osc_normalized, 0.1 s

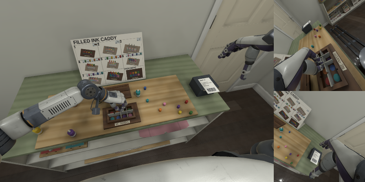R 386 -432 1146, 0 0 -100, 100 0 0, 96, tips 15 -12 123, 21 106 124, 4 106 125, -13 107 122, -28 104 102. L 460 2 855, -3 -4 -100, -6 100 -4, 0, tips 15 -39 125, 24 -53 126, 6 -54 125, -10 -43 56, -22 -42 51. Base. Camera 123 -16 1447, 59 -13 -80, -22 -98 0

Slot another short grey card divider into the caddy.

[0.000, 0.000, 0.000, 0.000, 0.000, 0.000, -1.00, 0.000, 0.000, 0.000, 0.000, 0.000, 0.000, 0.000, 0.000, 0.000, 0.000, 0.000, 0.000, 0.000, 0.000, 0.000, 0.002, 0.001, -0.004, 0.000, 0.000, 0.000, 1.00, 0.000, 0.020, 0.007, 0.000, -0.018, 0.006, -0.001, -0.012, 0.006, 0.000, 0.000, 0.000, 0.000, 0.000, 0.000, 0.000, 0.000, 0.000]
